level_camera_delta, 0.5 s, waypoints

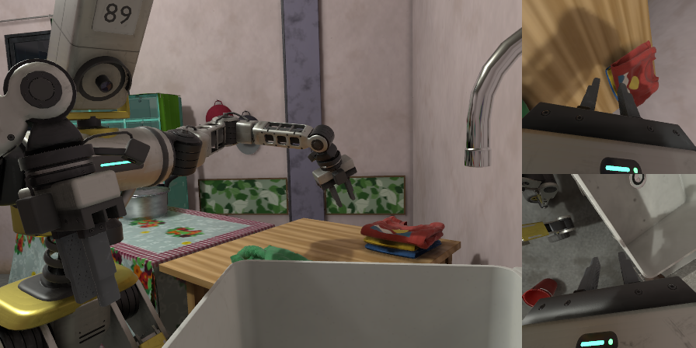R -183 168 428, 17 98 0, 81 -14 -58, 34. L 236 235 1222, 36 88 32, 90 -42 13, 33. Base. Camera 400, -1 12 99, 100 5 0

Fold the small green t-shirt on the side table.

L391503493475435485503 B500500500
